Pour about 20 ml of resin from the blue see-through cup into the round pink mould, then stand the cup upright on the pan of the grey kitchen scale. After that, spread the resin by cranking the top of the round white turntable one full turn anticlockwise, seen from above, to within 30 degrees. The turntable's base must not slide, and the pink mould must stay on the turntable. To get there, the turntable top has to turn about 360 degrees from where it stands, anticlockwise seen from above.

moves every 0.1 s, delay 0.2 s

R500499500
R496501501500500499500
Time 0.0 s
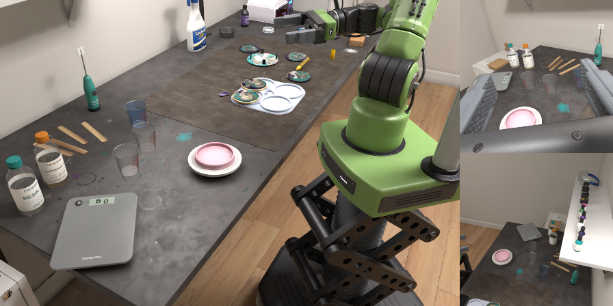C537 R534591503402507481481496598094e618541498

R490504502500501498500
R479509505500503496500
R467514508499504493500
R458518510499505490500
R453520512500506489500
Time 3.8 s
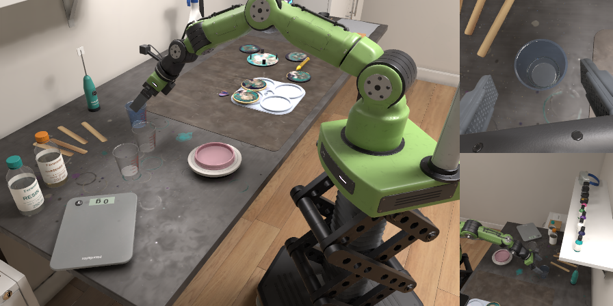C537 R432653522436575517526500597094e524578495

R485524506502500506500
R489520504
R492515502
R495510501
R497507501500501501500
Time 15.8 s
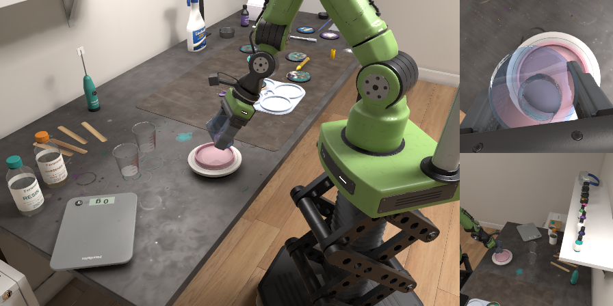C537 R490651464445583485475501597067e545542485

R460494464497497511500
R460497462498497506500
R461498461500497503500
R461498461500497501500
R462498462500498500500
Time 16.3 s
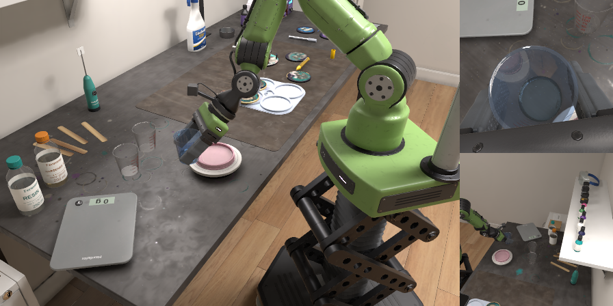C537 R466648444431569478469500595067e530551479

R462498463500498500500
R461498462500497500500
R461498462500497500500
R462498462501497500500
R462498462501497500500
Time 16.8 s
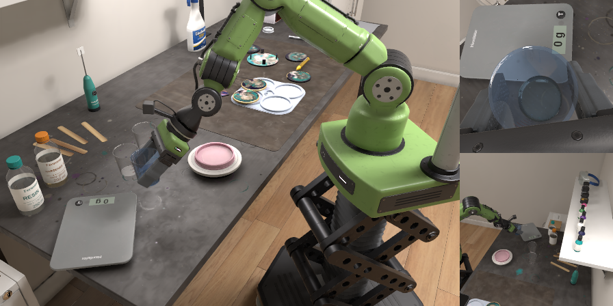C537 R446648425432568474465500594067e522557467

R462499462500498500500
R464503464500498500500
R468508468500498500500
R479519480
R491529492500499501500
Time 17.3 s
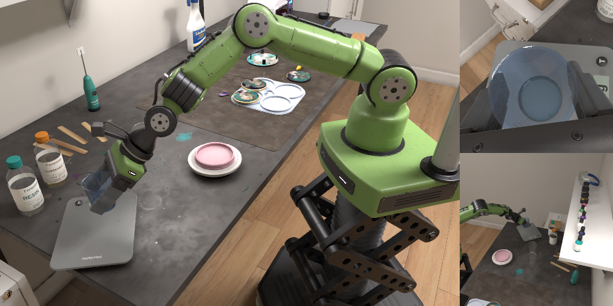C537 R424651404434569471460500592067e511576447

R498529499
R501523501
R501515500
R501509500500500500527
R501504501
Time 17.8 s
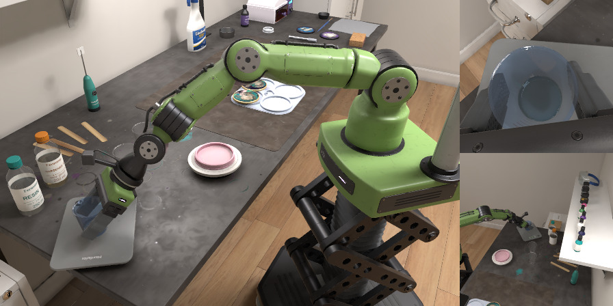C537 R421664401434569470459500591067e509587444

hold
hold
hold
hold
hold
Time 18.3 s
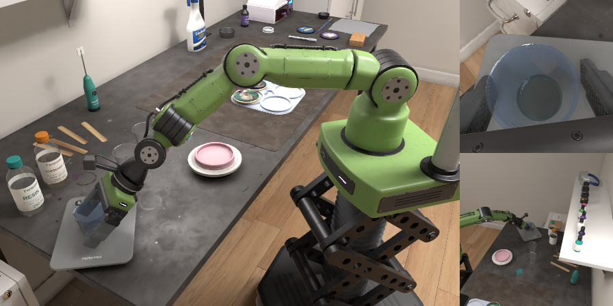C537 R421666401433569470459500591094e509589444

hold
hold
hold
R501498501
hold
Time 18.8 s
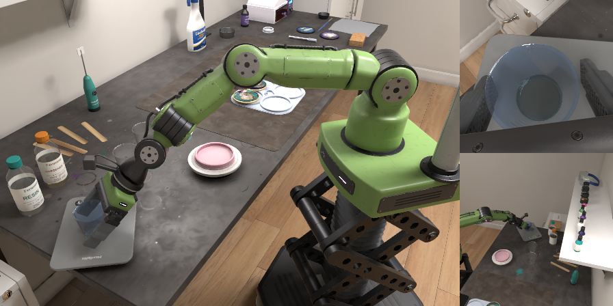C537 R421665401433569471459500591094e509589444

hold
R501498501
hold
R501497501
R504493502
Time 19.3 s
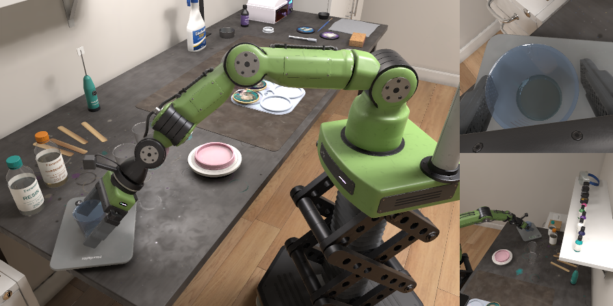C537 R421665401433569471459500591094e509589444

R507486504
R512474506
R518466508500500499460
R524464513500500498460
R529468517501500496460
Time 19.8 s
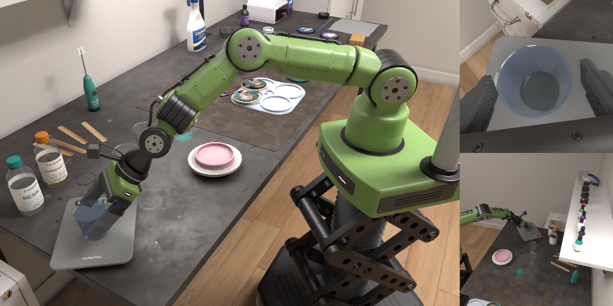C537 R426656404434569471459500591094e511578448

R537481525503501492500
R544495531505501488460
R547502534506501486460
R547503534506501486460
R548504535506501486460
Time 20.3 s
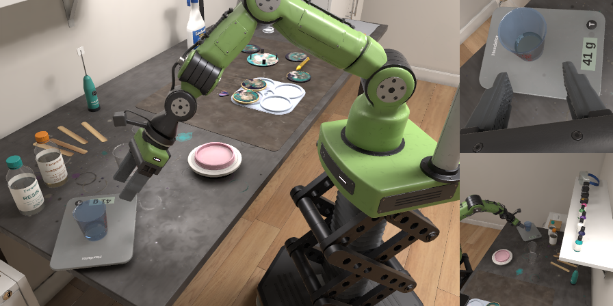C537 R447648417445580476461500592043e520558458

R548504535506501486471
R548503535506501486500
R549503535506501486500
R549503536505501485500
R548503535505501485500
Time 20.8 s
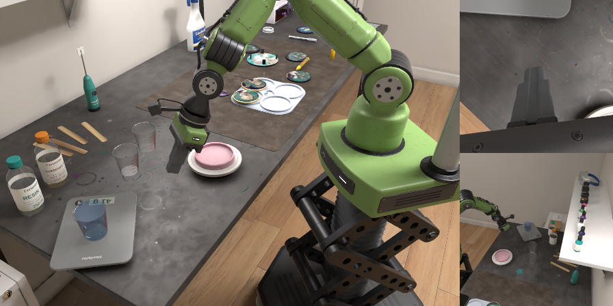C537 R472650435466593486463500593000e530546465

R547506533506501485500
R543512530506500485500
R531521522506500486500
R519529513505501488500
R509526506504501491500
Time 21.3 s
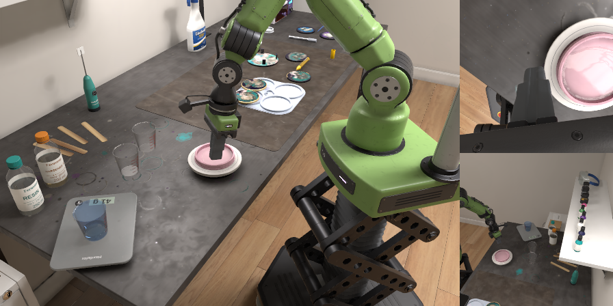C537 R495656451491599496464500593000e533544468

R505518503503500494500
R502508501501500498500
hold
hold
hold
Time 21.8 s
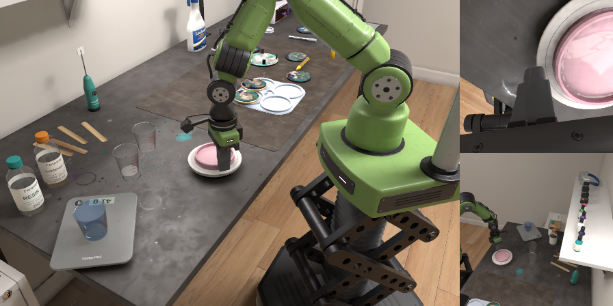C537 R497664452500600500465500594000e527550467

hold
hold
hold
hold
hold
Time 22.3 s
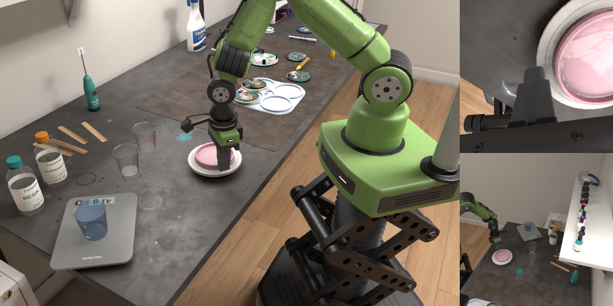C537 R497664452500600500465500594000e527550467

R501504500
R501508500
R501508500
R501506500
R501505501
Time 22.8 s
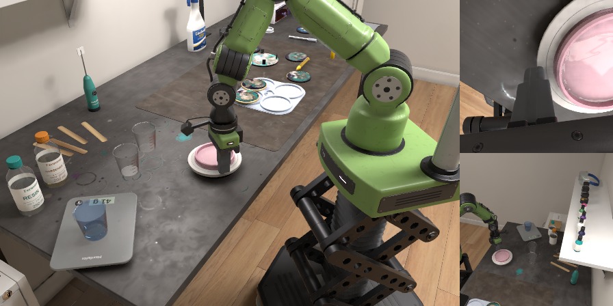C537 R497667452500600500465500594000e525552467

R500503501
hold
R501501500
hold
hold
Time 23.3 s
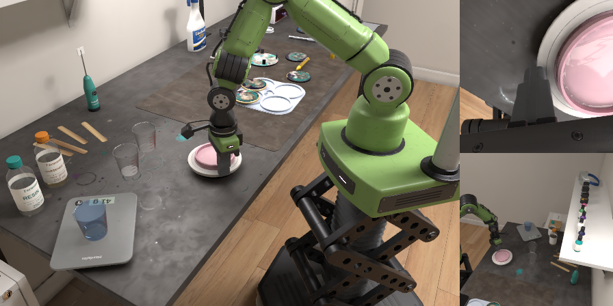C537 R497669452500600500465500594000e524554467

hold
hold
R502501501
R504502502
R507502503
